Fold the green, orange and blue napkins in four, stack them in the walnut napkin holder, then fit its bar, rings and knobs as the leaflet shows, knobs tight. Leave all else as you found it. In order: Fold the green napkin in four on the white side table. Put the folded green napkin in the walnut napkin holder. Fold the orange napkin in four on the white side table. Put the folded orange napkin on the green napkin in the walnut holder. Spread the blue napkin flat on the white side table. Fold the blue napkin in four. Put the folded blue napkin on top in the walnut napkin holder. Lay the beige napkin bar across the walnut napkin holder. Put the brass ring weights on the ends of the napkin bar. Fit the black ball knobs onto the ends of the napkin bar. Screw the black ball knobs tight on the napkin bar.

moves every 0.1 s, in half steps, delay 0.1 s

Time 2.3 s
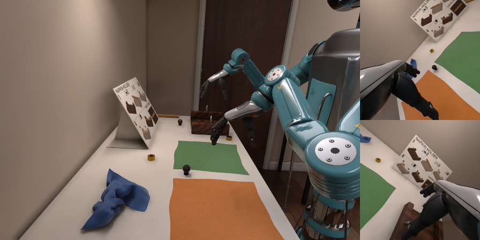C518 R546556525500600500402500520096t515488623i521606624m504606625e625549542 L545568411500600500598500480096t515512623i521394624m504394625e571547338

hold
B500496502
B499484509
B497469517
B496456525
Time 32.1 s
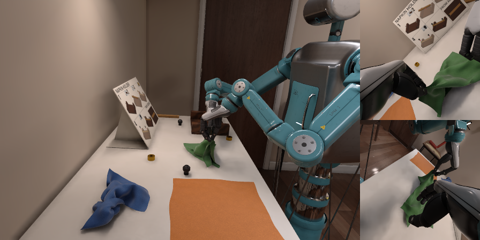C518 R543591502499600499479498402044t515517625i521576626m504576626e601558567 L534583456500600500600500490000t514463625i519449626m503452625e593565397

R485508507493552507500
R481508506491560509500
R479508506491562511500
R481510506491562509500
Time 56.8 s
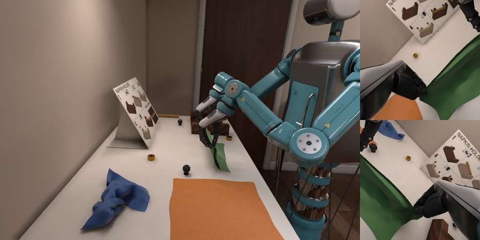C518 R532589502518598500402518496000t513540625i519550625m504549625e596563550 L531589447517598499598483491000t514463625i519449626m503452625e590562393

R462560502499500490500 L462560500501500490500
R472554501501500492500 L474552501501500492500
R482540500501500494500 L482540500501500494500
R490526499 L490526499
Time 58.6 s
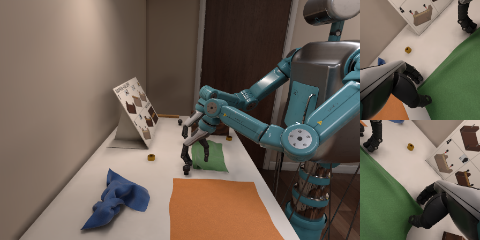C518 R524603502526597499403525496045t515516624i521577626m504576625e594563546 L523603447526597499596474491046t515484624i521423625m504423626e588561398

hold
R500498500
L500498500
R500496500 L500496500
R500496500 L500496500
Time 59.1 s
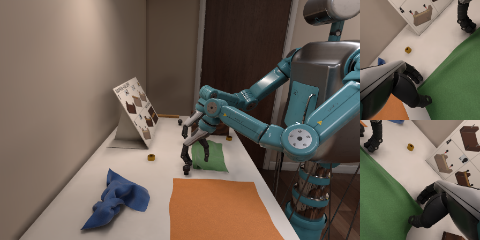C518 R524603502526597499403525496046t515516624i521577625m504577625e594563546 L523603447526597499596474491046t515484625i521423625m504423625e588561398

R500490500 L500490500
R500482500500498500500 L500482500500502500500
R499474494498492500500 L506474505500508500500
R495470487498482502500 L513470511502518502500
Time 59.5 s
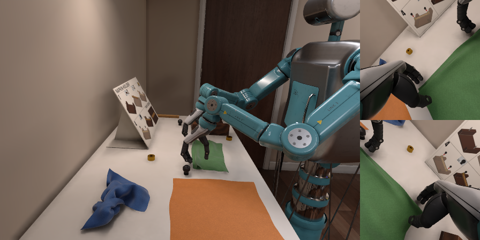C518 R524600502525597500403525494046t515516624i521577625m504577625e593562546 L523600447525597499596475490046t515484625i521423625m504423625e588561398

R494472479496468504500 L522472522506532505500
R493476471493456505500 L533478529506544505500
R489482465493446507500 L541482536507554507500
R490486461491440509500 L544486539509560509500e506500477
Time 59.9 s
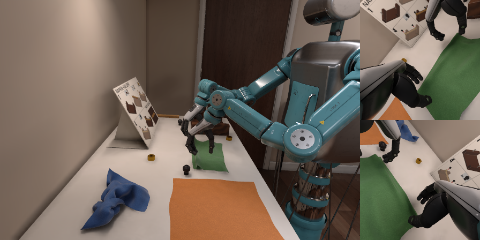C518 R522594497522597502408522469046t515516624i521577625m504577625e591560546 L528594452521598496591479464046t515484625i521423625m504423625e588561395

R492488457491436509500 L544490541509564509500
R496492457491436509500 L540492540509564507500
R500496458491436509500 L534496542509564507500
R508500459491436509500 L526500541509564509500
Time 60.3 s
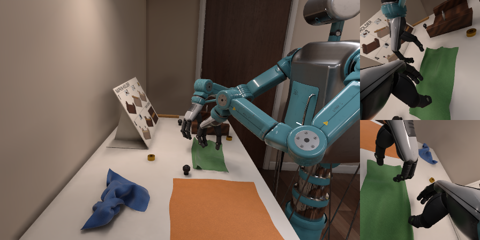C518 R521592487512599505435512425046t515516624i521577625m504577625e586556544 L538592462511599495561489421046t515484625i521423625m504423625e589560391

R514502459491436509500 L522502542509564509500
R516506459491436509500 L520506542509564507500
R516506463491440509500 L516506538507560507500
R515506467491448507500 L513504531507552507500
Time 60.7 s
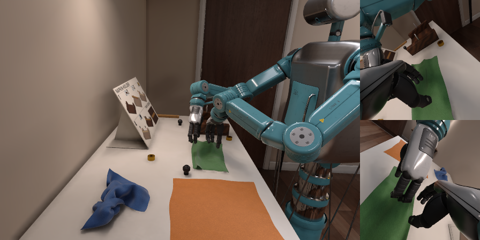C518 R523593479504600503471504404046t515516624i521577625m504577625e584554541 L542593470504600497524496403046t515484625i521423625m504423625e587559393

R512504475493460505500 L510504523505540507500
R508502483498474504500 L506502517504526504500
R503500492498486502500 L503500508502514502500
hold
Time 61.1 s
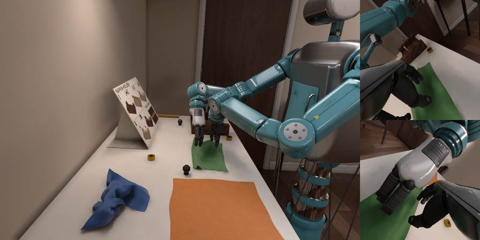C518 R525594474500600500496500400046t515516624i521577625m504577625e582552536 L543594475500600500498500400046t515484625i521423625m504423625e585558397

R500500500
hold
L500502500
R502506498 L500508498500502500500
R502516498500504500500 L502514496500504500500
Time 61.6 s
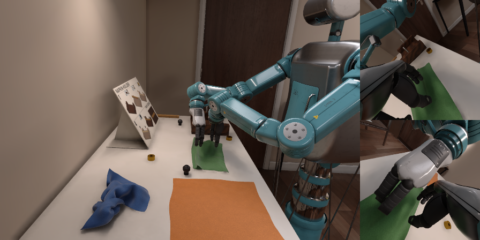C518 R525594474500600499497499400046t515516624i521577625m504577625e582552536 L543594475500600500497500400046t515484625i521423625m504423625e585558397

R504528496500506500500 L503526492500504498500
R504536496500508500500 L503536490500506500500
R504540496 L503542492500506500500
R504540496500504502500 L501542494500504500500
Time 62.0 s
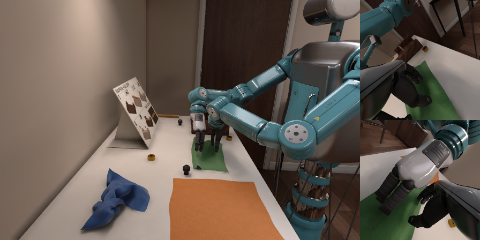C518 R526600473500600499493499400046t515516624i521577625m504577625e584554535 L544600473500600500493500400046t515484625i521423625m504423625e586559397

R502534498 L500534498
R500524500 L500522500
R500514500 L500514500
R500510500 L500510498
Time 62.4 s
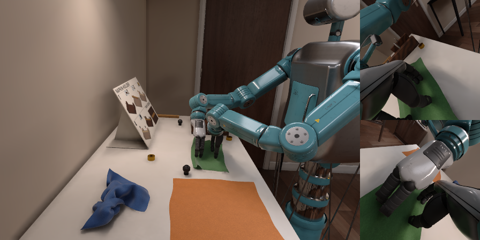C518 R526606473499600499492499400046t515516624i521577625m504577625e586557534 L544606473500600500492500400046t515484625i521423625m504423625e588561398

R500512500t500501500m500501500 L500510498
R500512502500500498500 Lt500499500m500499500
Rt500502500
Li500499500
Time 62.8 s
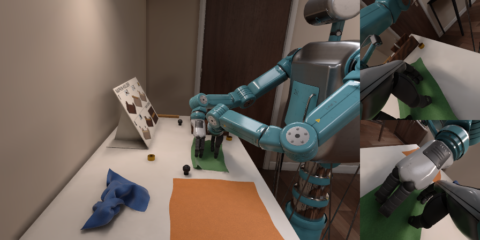C518 R526606473499600499492499400047t515515624i521577625m504577625e585556534 L544606473500600500492500400046t515484625i521423625m504423625e588561398

Ri500499500m501500500 Lt500498500i500501500m500501500
Rt500506500i500496500m500496500 Lt500494500i500505500m500505500
Rt500505500
Rt500505500i500495500m500496500 Lm500505500
Rt500505500i500496500m500496500 Lt500495500i500505500m500505500
Ri500496500m500496500 Lt500495500m500505500
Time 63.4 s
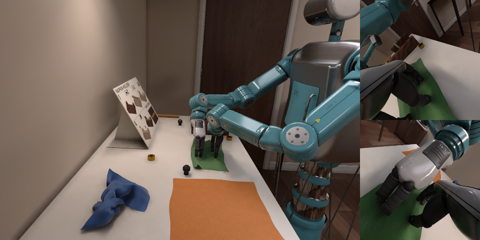C518 R526606473500600500492500400041t515517624i521574625m504573625e585556534 L544606473500600500492500400039t515481625i521427625m504428625e588561398

Ri500496500m500496500 Lt500495500i500504500m500505500
Rt500505500i500496500m500496500 Lt500495500i500504500m500505500
Ri500496500m500496500 Lt501494500i500504500m500505500
Rt500505500i500496500m500496500 Lt501494500i500504500m500505500
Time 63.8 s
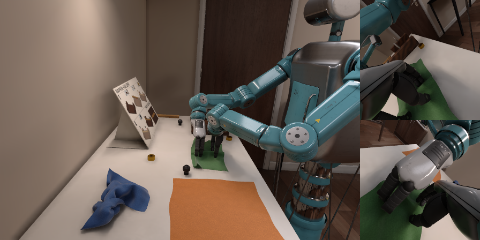C518 R526606473500600500492500400034t515519624i521569625m504568625e585556534 L544606473500600500492500400029t514478625i521432625m504434625e588561398

Rt500505500i500496500m500496500 Lt501494500i500504500m500505500
Rt500506500i500496500m500496500 Lt500494499i500504500m500505500
Ri500496500m500496500 Lt500494499i500504500m500505500
Rt500506500i500496500m500496500 Lt500494500i500505500m500505500
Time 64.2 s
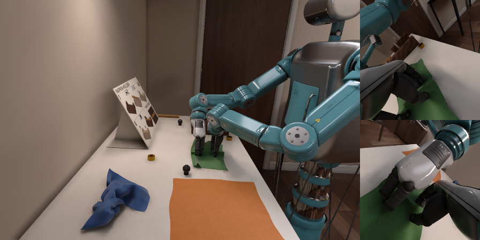C518 R526606473500600500492500400027t515522625i521564625m504563625e585556534 L544606473500600500492500400019t515472624i521437625m504440625e588561398

Rt501506500i500496500m500495500 Li500504500m500505500
Rt501506500i500496500m500495500 Lt501496500i500504500m500505500
Rt501507500i500496500m500495500 Lt501494500i500505500m500505500
Rt500507500i500495500m500495500 Lt501494500i500505500m500505500
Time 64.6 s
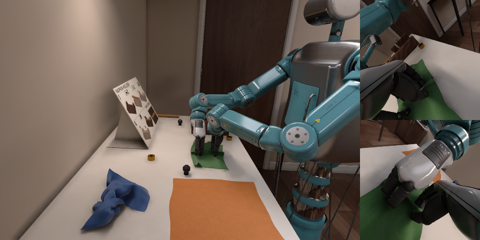C518 R526606473499600500492500400017t515526625i521560625m504558625e585556534 L544606473500600500492500400010t515468625i521441625m504445625e588561398

Rt500507500i500495500m500495500 Lt500494500i500505500m500505500
Rt500502499i500495500m500495500 Lt500498500i500506500m500506500
Ri500495500m500495500 Lt500498499i500506500
Ri500495500m500495500 Li500506499m500502499
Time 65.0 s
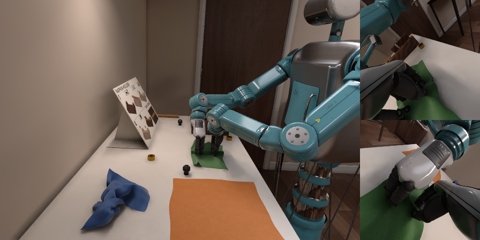C518 R526606473499600500492500400009t514530625i521555626m504553626e585556534 L544606473499600500492500400004t515466625i521446626m504449626e588561398

Rt501501500i500494500m500495500 Lt501493499i500503499m500502499
R502512504i500494499 Lt501487497i500505498m500504498
Rt501506499i500496498m500498499 Lt502481494i499508496m500506497
Rt502513497i499493497m500496498 Lt502478492i499511495m501508496
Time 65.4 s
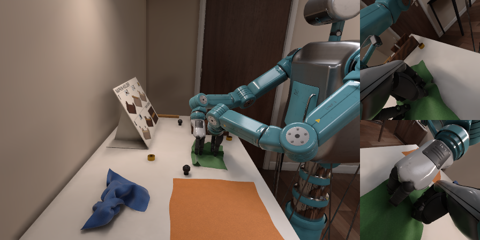C518 R526606472499600499492499400004t514530624i521550625m504548625e585556534 L544606473499600500492500400001t515466625i521450625m504451626e588561398

Rt502520495i499490496m501494497
Rt502519494
Ri498489495
Rt502519494i497488495m500493497
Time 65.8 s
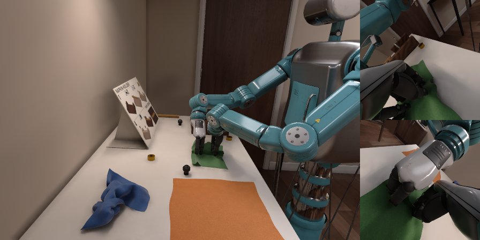C518 R526606472499600499492499400001t515533624i522549625m505548625e585557534 L544606473499600500492500400000t515465625i522450625m505451626e588561398

hold
hold
R500504504 L500504498
R500496504 L500496498
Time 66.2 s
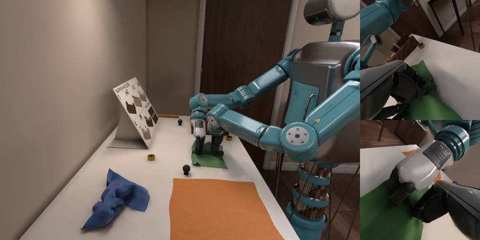C518 R526606472499600499492499400000t514532624i518548625m504547625e585557534 L544606473499600500492500400000t515465625i522450625m505451626e588561398

R500480502 L500480500
R500464498 L500464502
R500458496 L502456502
R500460496 L500458502
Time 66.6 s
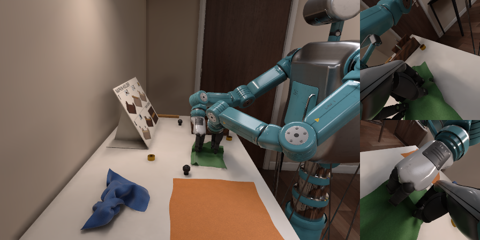C518 R526601472500600499492499400000t513532624i518547624m504547626e584555535 L544601473500600500492500400000t515464625i522450625m505451626e586559397

R498468498 L500468502
R498478498 L500480500
R500490498 L500490500
hold
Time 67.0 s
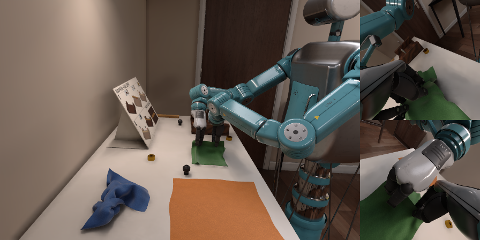C518 R526595472500600499492499400000t513532624i518547624m504547626e583554536 L544595473500600500492500400000t515464625i522450625m505451626e585558397

hold
hold
R500500500502500500500t503516495i502491496m501496497
Rt502505498i503504500m500508499
R500500500t502493500i502521502m500519500
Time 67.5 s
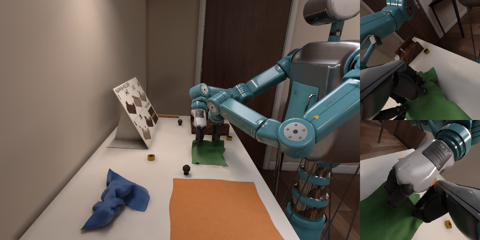C518 R526594472500600500492500400000t514532624i518547624m504548626e583554535 L544594473500600500492500400000t515464625i522450625m505451626e585558397

Rt501488500i502524501m500522501
Rt500485501m500516500
Rt500491500i501512499m500511499
Rm500505499
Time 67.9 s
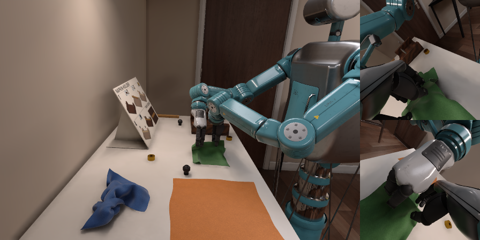C518 R526594472500600500492500400030t515524624i521568626m504568626e583554535 L544594473500600500492500400000t515464625i522450625m505451626e585558397

Rt500499500i500502500
hold
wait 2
R500502500
hold
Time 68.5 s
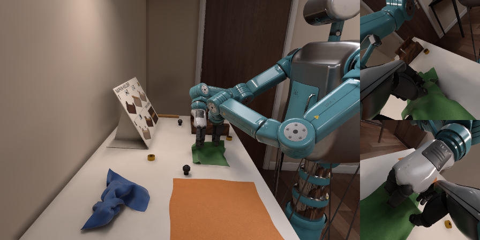C518 R526594472500600500492500400038t515520624i521573625m504573625e583554535 L544594473500600500492500400000t515464625i522450625m505451626e585558397

R500500500
R500494504 L500500498
R499484510 L500498498
R500476522 L498496498
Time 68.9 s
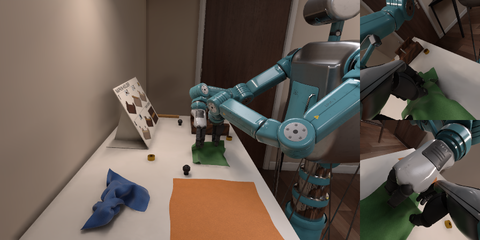C518 R526594472500600500492500400038t515520624i521573625m504573625e583554536 L544594473500600500492500400000t515464625i522450625m505451626e585558397

R500470538 L498492498
R500472560e503492551 L496490498
R502476579 L494488497
R505480591 L492486497
